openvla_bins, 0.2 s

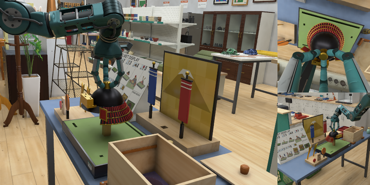R -109 -33 921, -7 94 33, 22 34 -91, 21, tips 0 -20 152, 17 10 152, -15 9 153. Base. Camera 1208, 5 -96 -26

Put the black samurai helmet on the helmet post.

128 137 131 126 127 129 12 128 128 128 128 128 128 128 128 128 128 128 128
